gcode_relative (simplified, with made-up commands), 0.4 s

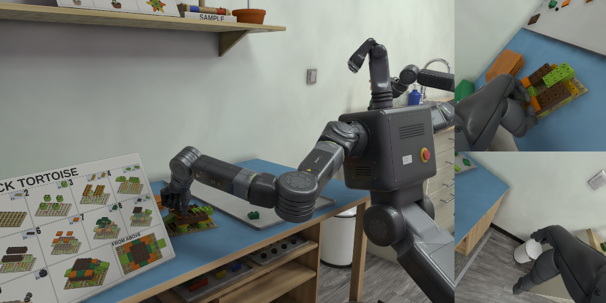R 319 -388 1003, 0 0 -100, 100 0 0, 96, tips 15 -12 123, 21 106 124, 4 106 125, -13 107 122, -28 104 102. L 309 628 794, 1 0 -100, -98 18 -1, 1, tips 17 -35 105, 19 -57 106, 6 -44 74, -10 -40 66, -21 -39 59. Base. Camera -657 1149 1254, 79 -57 -23, -58 -81 0

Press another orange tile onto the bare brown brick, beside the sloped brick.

T1 G91 G1 X0.2 Y-0.4 Z-0.2
T2 G91 G1 X0.0 Y-0.4 Z-7.1 A0.0 B0.0 C0.0 S0.0
T2 M100 (thumb) 0.2 -2.6 -0.4
T2 M100 (index) 0.2 1.5 -0.1
T2 M100 (middle) 0.0 0.1 -3.9
T2 M100 (ring) 0.4 0.1 -3.9
T2 M100 (little) 0.9 -1.1 -2.5
